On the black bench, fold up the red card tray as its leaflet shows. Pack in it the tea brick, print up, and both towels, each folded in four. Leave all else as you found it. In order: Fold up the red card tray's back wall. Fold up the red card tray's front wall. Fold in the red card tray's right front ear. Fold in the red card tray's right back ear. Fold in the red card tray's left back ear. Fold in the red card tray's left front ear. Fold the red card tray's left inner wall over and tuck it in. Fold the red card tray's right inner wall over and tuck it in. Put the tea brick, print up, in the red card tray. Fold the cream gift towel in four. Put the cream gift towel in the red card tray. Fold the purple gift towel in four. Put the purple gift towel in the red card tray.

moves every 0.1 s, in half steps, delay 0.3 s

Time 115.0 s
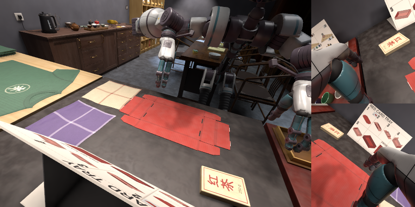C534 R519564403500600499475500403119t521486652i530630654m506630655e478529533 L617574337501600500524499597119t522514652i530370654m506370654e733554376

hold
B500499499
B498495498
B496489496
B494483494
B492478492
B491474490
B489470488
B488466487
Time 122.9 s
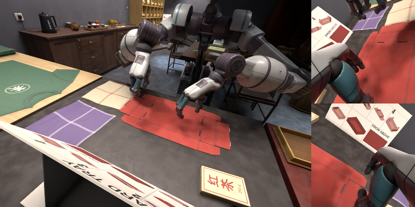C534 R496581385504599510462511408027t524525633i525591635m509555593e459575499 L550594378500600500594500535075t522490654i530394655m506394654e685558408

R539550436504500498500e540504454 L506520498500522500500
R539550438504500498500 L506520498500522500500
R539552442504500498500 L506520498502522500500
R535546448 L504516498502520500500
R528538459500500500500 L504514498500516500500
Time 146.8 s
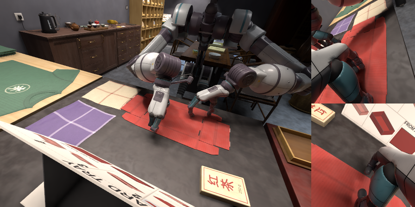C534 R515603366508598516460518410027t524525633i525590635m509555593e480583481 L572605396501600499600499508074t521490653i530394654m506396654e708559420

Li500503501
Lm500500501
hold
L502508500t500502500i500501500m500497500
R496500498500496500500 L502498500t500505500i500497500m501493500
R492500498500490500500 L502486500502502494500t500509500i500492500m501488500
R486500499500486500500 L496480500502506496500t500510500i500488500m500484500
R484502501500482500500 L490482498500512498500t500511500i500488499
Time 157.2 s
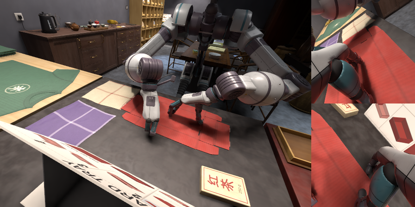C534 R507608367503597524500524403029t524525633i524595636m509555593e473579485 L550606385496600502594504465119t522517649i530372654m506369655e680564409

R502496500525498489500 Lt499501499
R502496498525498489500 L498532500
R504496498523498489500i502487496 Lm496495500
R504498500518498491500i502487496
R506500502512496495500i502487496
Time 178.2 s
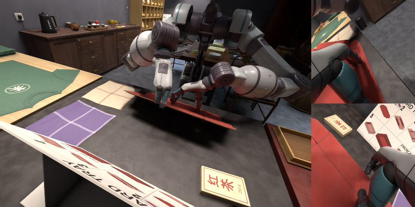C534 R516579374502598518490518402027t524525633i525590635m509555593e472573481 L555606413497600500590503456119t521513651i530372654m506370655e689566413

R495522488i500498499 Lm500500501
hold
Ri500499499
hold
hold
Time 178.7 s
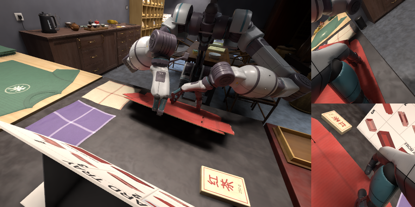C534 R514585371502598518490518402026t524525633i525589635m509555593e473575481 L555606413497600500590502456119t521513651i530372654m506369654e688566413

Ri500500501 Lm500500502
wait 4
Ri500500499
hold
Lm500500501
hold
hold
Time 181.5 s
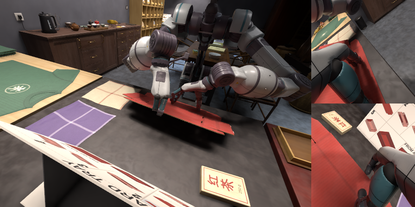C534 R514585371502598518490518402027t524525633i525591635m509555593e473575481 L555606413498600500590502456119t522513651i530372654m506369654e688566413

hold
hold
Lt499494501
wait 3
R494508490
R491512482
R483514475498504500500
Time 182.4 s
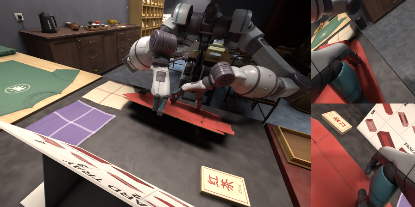C534 R514585371502598518490518402027t524525633i525591635m509555593e473575481 L555606413497600500590503456119t522513651i530372654m506369655e689566413

R477512477496508502500 Lm500502501
R467512480496512502500
R461510486496514500500
R456508492496514500500
R458506498496512502500
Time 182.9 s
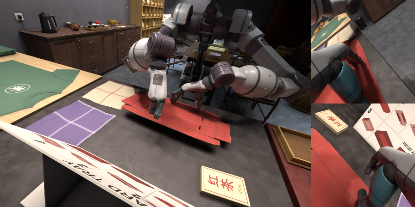C534 R510587367502599516485517402027t524525633i525591635m509555593e473575481 L555606413497600500590502456119t521514651i530372654m506369655e689566413

R464506500498510502500
R470504503498506500500 Lm500503501
R482504501498504500500
Lt500495501
hold
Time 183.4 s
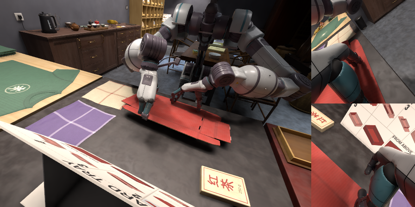C534 R501587367503599514476514404027t524525633i525591635m509555593e471575484 L555606413497600500590502456119t521514651i530372654m506369654e689566413

hold
hold
hold
R498506496
hold
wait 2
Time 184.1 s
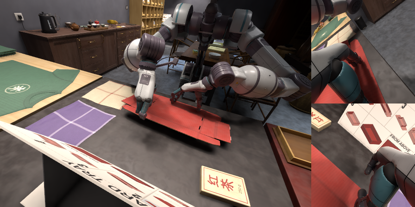C534 R500588367503599513475513404027t524525633i525591635m509555593e470576485 L555606413497600500590502456119t521514651i530372654m506369654e688566413

hold
Rt504502501i500503502m500500501 Lm501503502
Rt529517504i499521508m499502518
Rt554541496i501553505m497531552
Rt557563479i506568492m497593555
Rt531574462i512556481m499628511
Rt496565460i510529484m501601478
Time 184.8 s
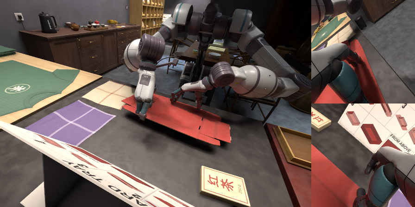C534 R500588367503599513475513404025t542534637i524604642m508555605e471576485 L555606413497600500590502456119t522514651i530372654m506369654e688566413

Rt484541472i507512490
Rt487517488m500506495
Rt495504498i501485509m500487510
Rt503496504i498455516m500460520 Lm500504502
Rt504494506i497441508m500437512
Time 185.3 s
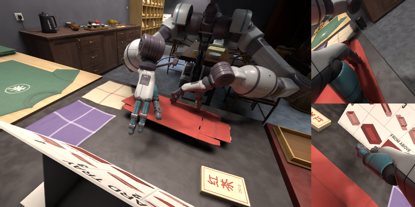C534 R500588367503599513475513404035t578625591i536673624m506688628e471576485 L555606413497600500590502456119t522514651i530372654m506369654e688566413

Rt505494505i497451497m501440500
Rt506495503i499472491m501460490
Rm500483492
Rt502497502
hold
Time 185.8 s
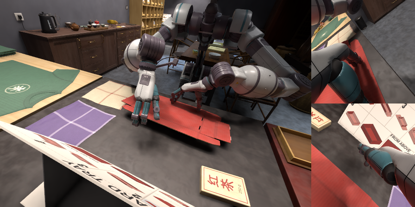C534 R500588367503599513475513404000t580621596i533608634m507616643e471576485 L555606413497600500590502456119t521514651i530372654m506370655e688566413

Rt500499501
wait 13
Lm500504501
hold
hold
hold
hold
hold
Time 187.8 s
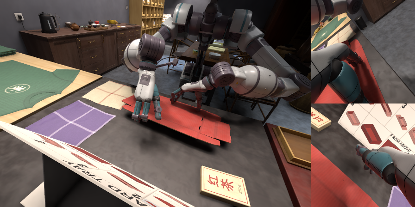C534 R500588367503599513475513404000t584618599i533601630m507605637e471576485 L555606413497600500590502456119t522514651i530372654m506369654e688566413

hold
hold
hold
Lm501504502
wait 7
Lm500505502
hold
hold
hold
hold
R494514498
R490528500502502500500
R488542503502506500500
R488546505500508500500
R490550508500508498500 Lm500505502
R492548510500508498500e495518522
R497546516
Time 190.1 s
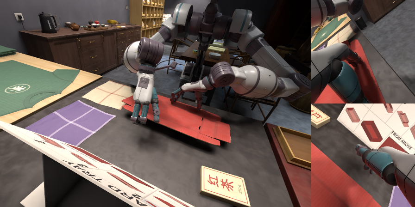C534 R499593367503599513473514405000t584618599i533601630m507605637e471578487 L555606413497600500590502456119t522514651i530372654m506370654e688566413

R501544522
R505536528
R508526532
R512514535502500500500
R514508535
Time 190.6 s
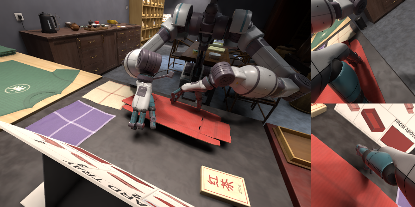C534 R498604372505599513469514406000t584618599i533601630m507605637e469584494 L555606413497600500590503456119t521514651i530372654m506370654e688566413

R513504527
R511504519
R506504508
R502504502
Lm501505502
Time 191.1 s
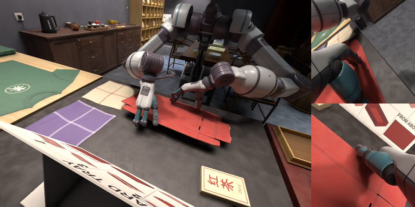C534 R502606380504599513469514406000t583618598i533601630m507605637e468587499 L555606413497600500590503456119t521514651i530372654m506370655e688566413

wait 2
L500522500
L500514500
L500504500
L500494500m501504501
L500482500
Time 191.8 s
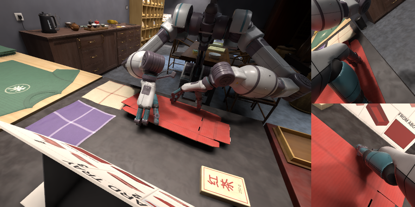C534 R502606381505599514469514406000t583618598i533601630m507605637e468587499 L555606413497600500590503456119t521513651i530372654m506370655e688566413

L500472500t500502500m500502500
L500466496t500504500m499498499
L496466490500500498500t500504500m499497498
L493464472500502496500m500497499
L488464453
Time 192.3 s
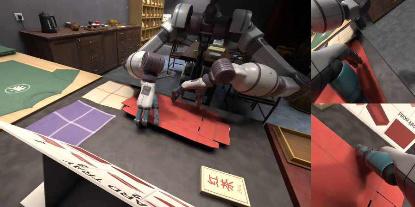C534 R502606381505599514469515406000t583618598i533601630m507605637e468587499 L555601412499600500590501456118t521512652i530372654m506373656e687564411

L487472439500500496500m500499500
L487484439500500496500e473480483
L489496439
L489500441
L489506441
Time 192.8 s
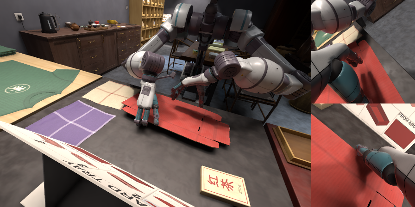C534 R502607381505599514469515406000t583618598i533601630m507605637e468587499 L553593401502600501589499455119t521514652i530372654m506370654e681560407

L489506439
L491508443
L491508447
L492510458
L493508470
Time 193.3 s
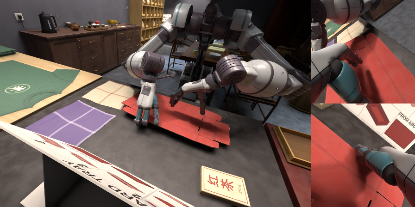C534 R502607381505599514469515406000t583618598i533601630m507605637e468587499 L550594387502600501589498455119t521514652i530372654m506370654e675559405

L497506484
hold
hold
hold
hold
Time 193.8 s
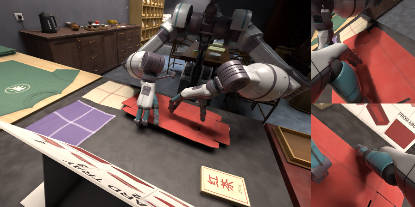C534 R502607381505599514469515406000t583618598i533601630m507605637e468587499 L549596380502600501589498455119t521514652i530372654m506370654e672559404

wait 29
L502512500500500502500
L504524500e512506505
L504528502498500504500
R500500500 L502522500
L500520500
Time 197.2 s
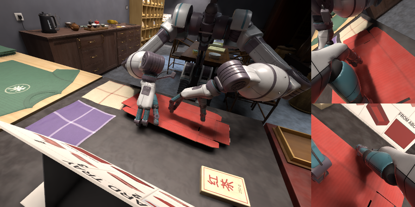C534 R502607381505599514469515406000t583618598i533601630m507605637e468587499 L549598380502600500589499455119t521514652i530372654m506370654e673560405

L500518500
L500516500
L500518500
Ri500499499 L500520500
L500520502
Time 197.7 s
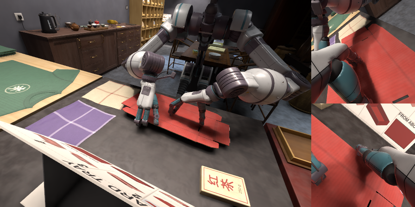C534 R502607381505599514469515406000t583618598i533601630m507605637e468587499 L550602380500600499589500455119t521514652i530372654m506370654e674562406

Ri499498499 L500520502
Ri499498498 L500520500
L502520500m500499501
Ri500497498
hold
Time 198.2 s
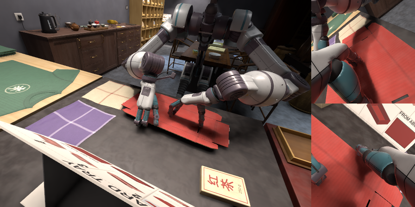C534 R502607381505599515469516406000t583618598i533602631m507605637e468587499 L549604380498600499589502455119t521514652i530372654m506370654e675563407

Ri500497497 Lm499500502
hold
Ri501497497
hold
L500518500
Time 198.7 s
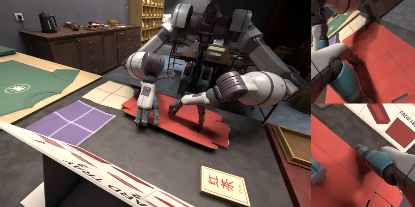C534 R502607381505599515469516406000t583618598i533601630m507605637e468587499 L550605380497600499589502455119t521514652i530372654m506370654e675563407

L500522500
Ri500497498 L500526502t501500499m500499501
L500528502
L500528502t501499499
L500528502t501497500
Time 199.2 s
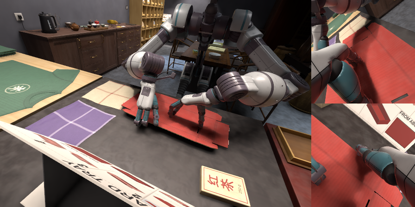C534 R502607381505599515469516406000t583618598i534601630m507605637e468587499 L550605380497600499589503455119t521514652i530372654m506370655e675564407

Ri499497497 L500528502t501495501
Lt501494502
hold
hold
L500526502
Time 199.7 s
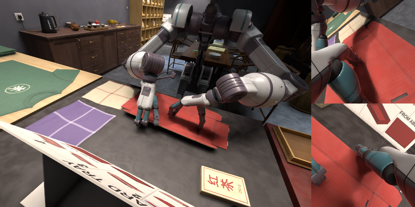C534 R502607381505599515469516406000t583618598i533600630m507605637e468587499 L550606380497600499589502455119t521514650i530372654m506369654e675564407

Ri500498498 L500530502m499501501
L500532502t502495501
Ri501498498
hold
hold
Lm498502502
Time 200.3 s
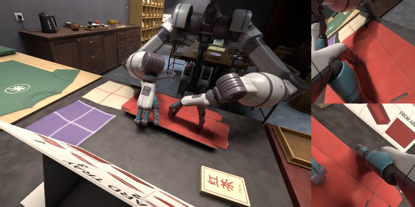C534 R502607381505599515469516406000t583618598i533600630m507605637e468587499 L550606380497600499589502455119t521513651i530372654m506369654e675564407

hold
Ri500498498 L500532502500498494500m498503502
hold
hold
hold
Lm498503502
Lm498504502
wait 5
Ri499498499 Lm498505502
hold
hold
hold
hold
Ri501497498
Lm498506502
hold
hold
Lt503495502m499506503
L500534500
R498496500
R498494502
R498488506498502500500
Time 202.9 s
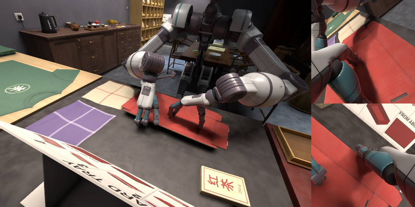C534 R502607381505599515469515406000t583618598i533601630m507605637e468587499 L549606380497600499589503455119t522514651i530372654m506370655e675564407

R498486508
R500484510 Lm498505502
R501484512i499496497
R503484514 Lm498505501
R505486514 L502534500500498492500t502495501
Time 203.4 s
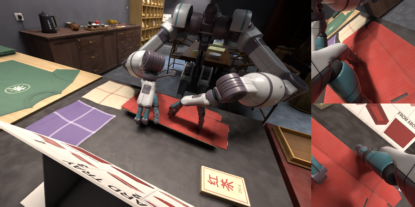C534 R502605383505599515468515406000t583618598i534601630m507605637e468587500 L549606380496600499589503455119t522514651i530372654m506370655e675564407

R507488516
R507490516i499495498
R507492518498500502500i499494498
R507494518
R509498518
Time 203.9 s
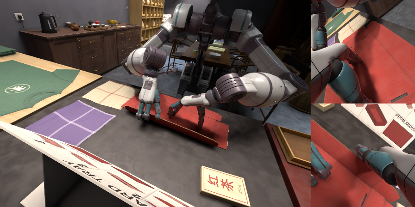C534 R504602386505599514468515407000t583618598i533602629m507605637e467587501 L549606380497600499589502454119t522513651i530372654m506369654e674564407

R509500518i500493498 Lm498507502
R509502518
R507504516e493500516
R507506514e493500514
R505508512i501493499 Lm498507503
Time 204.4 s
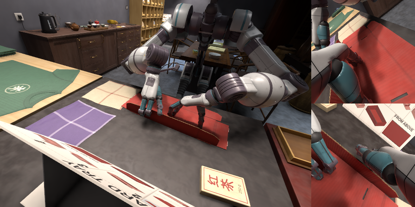C534 R506600391504599513467514406000t583618598i532602629m507605637e466588504 L549606380497600499589502454119t522513651i530372654m506369654e674564407

R506510510i501493499
hold
hold
R500508500
Ri500495500
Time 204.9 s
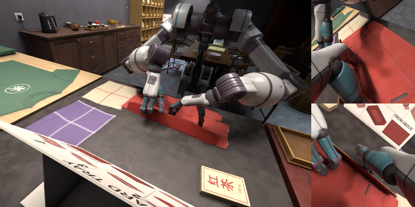C534 R507600394504599513467513406000t583618598i533600629m507605637e465588506 L549606380497600499589502454119t522513651i530372654m506369655e674564407

Ri500496500
Lm498507502
hold
Ri500497500 Lm498508502
Ri500498500
